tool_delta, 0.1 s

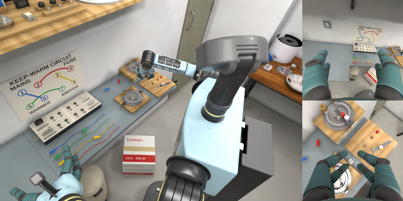R 29 837 954, -1 90 43, 100 1 2, 22, tips 19 -19 131, 19 19 131, -19 19 131, -19 -19 131. L -208 489 183, -62 46 63, 66 -12 74, 112, tips 19 66 131, 19 -66 131, -19 -66 131, -19 66 131. Base. Camera 976, 6 75 66, 100 -8 0

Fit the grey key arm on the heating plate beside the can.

R525577520469524548501t500501500i500500500m500500500r500500500 L500499500500500500500 B500500500
